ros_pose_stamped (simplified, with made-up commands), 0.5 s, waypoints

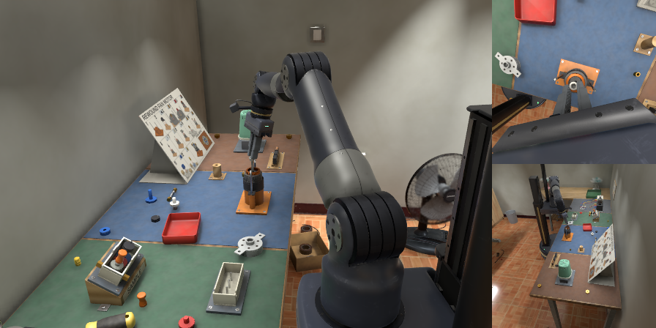R 235 -598 179, 23 8 -97, 36 -93 0, 14. Base. Camera 264 595 668, 0 -92 -40, -100 3 -5
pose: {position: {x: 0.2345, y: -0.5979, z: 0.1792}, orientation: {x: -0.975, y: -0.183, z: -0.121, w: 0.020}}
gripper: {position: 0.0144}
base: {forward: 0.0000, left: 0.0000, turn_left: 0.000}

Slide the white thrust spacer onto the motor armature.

pose: {position: {x: 0.2346, y: -0.5990, z: 0.1746}, orientation: {x: -0.948, y: -0.294, z: -0.113, w: 0.035}}
gripper: {position: 0.0004}
base: {forward: 0.0000, left: -0.0002, turn_left: 0.000}
